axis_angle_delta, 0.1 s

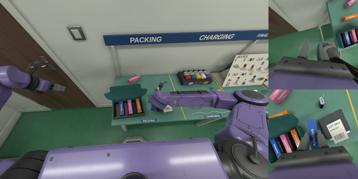R 406 -166 157, 45 -8 -89, -16 -99 1, 29. L 447 417 303, 39 -17 -91, -42 -91 -1, 30. Base. Camera 120 -5 743, 54 -3 -84, -6 -100 0

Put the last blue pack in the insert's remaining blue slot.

right position: -0.2 7.3 -1.5; rotation: 0.06 0.00 1.00 8.0; gripper: 2.5
left position: 0.0 0.0 0.0
base: 0.0 0.0 0.0
